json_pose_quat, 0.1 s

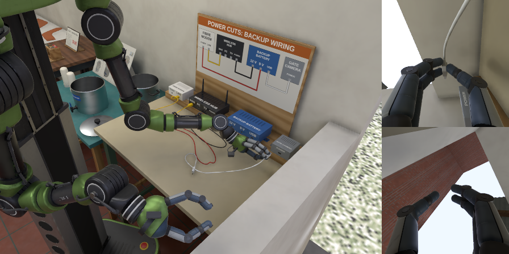R 532 -202 324, 93 35 -8, -26 81 53, 22, tips 0 -20 146, 12 19 147, -12 19 147. L 674 286 110, 89 -46 5, 17 24 -96, 4, tips 0 9 145, 12 -13 146, -12 -10 148. Base. Camera 593 -575 865, -20 77 -61, 96 27 2
{"right": {"position": [0.532, -0.202, 0.324], "rotation": [0.609, 0.071, 0.730, 0.302], "gripper": 0.022, "thumb": [0.000, -0.020, 0.146], "index": [0.012, 0.019, 0.147], "middle": [-0.012, 0.019, 0.147]}, "left": {"position": [0.674, 0.286, 0.110], "rotation": [0.462, -0.269, 0.636, -0.557], "gripper": 0.004, "thumb": [0.000, 0.009, 0.145], "index": [0.012, -0.013, 0.146], "middle": [-0.012, -0.010, 0.148]}, "base": [0.000, 0.000, 0.000]}

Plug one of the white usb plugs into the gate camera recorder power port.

{"right": {"rotation": [0.610, 0.070, 0.730, 0.302], "thumb": [0.000, -0.021, 0.146], "index": [0.012, 0.018, 0.146], "middle": [-0.012, 0.018, 0.147]}, "left": {"position": [0.696, 0.312, 0.097], "rotation": [0.435, -0.354, 0.580, -0.591], "gripper": 0.000, "thumb": [0.000, -0.001, 0.140], "index": [0.012, -0.007, 0.144], "middle": [-0.012, 0.001, 0.143]}}
